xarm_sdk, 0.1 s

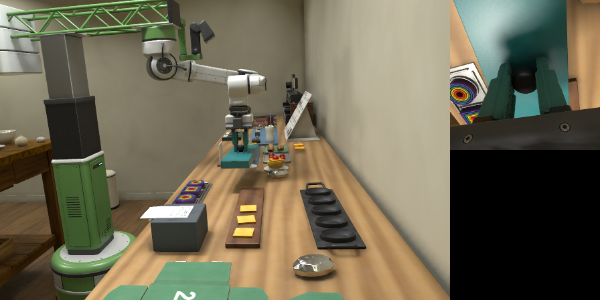R 657 -194 131, 0 0 -100, 100 -9 0, 27. Base. Camera 772 -1486 386, -13 97 -20, 99 12 -6
arm.set_servo_cartesian([656.9, -194.3, 130.8, -180.0, -0.1, 84.8])
arm.set_gripper_position(243)
base.move(0.0, 0.0, 0.0)

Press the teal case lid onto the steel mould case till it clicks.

arm.set_servo_cartesian([615.0, -233.5, 122.4, -180.0, -0.1, 85.7])
arm.set_gripper_position(165)
base.move(0.0, 0.2, 0.0)
